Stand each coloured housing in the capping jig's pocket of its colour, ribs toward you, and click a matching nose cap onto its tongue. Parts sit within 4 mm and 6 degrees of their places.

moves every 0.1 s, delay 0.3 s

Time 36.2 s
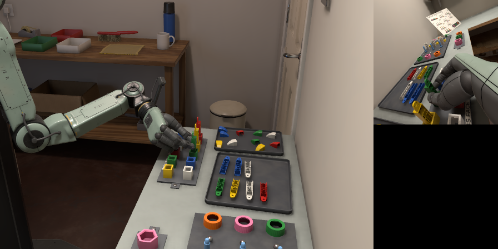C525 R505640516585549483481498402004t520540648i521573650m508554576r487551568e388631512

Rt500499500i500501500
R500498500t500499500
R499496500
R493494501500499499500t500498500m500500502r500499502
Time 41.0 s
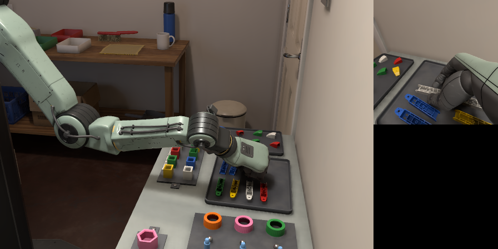C525 R548649495507583555599500487005t520539649i521573650m508552589r487548580e431613487

R499493500499498500500t501516495i503486495r500500496
R498484500497496500500t501514496i502489496m500500496
R494477501490490500500t501507498i501494498m500500496r500500497
R489475502482483500500m500500496r500500497
R485476502477478499500t501509498i501492498m500500496r500500497
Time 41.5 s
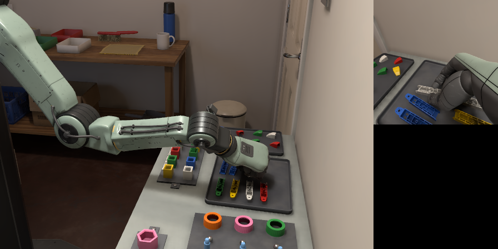C525 R548647495506584554599500489003t520540648i522571650m508552586r487548576e432612487

R481479502476476497500t501511497i501489497m500500496r500501497
R477484502476475495500t501512496i501488496m500500496r500501497
R473487502475474493500t502514496i502486495m500500497r500501497
R471490501476475491500t502516495i503484494m500501497r500501497
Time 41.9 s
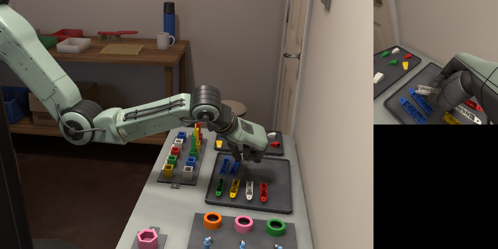C525 R542637495497596529599499516003t520540648i522572650m508553581r487548573e435610489

R469492501478475489500
R468493500479475487500r500501498
R468494499480475485500i502485495r500502499
R467495498482474483500
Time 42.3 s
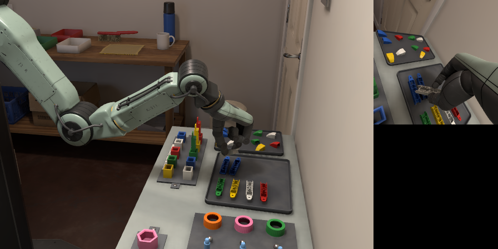C525 R530631494507599492586498552003t520541648i522571650m508553577r487550569e427616493

R467495497484475481500
R468497496486476480500
R469500495488477480500
R472504495491479480500
